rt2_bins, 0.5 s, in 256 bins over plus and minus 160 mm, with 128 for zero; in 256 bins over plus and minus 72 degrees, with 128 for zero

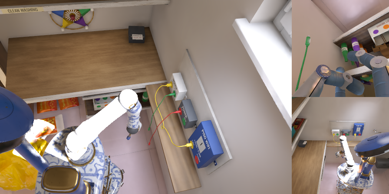R 339 -311 702, 51 -12 -85, 72 61 34, 34, tips 0 29 102, 20 12 146, -20 11 146. Base. Camera -361 -219 2236, 51 -9 -85, 2 -99 11

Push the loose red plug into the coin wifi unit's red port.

0 61 94 90 159 115 82 194 128 128 128 128 128 128 128 128 128 128 128 128
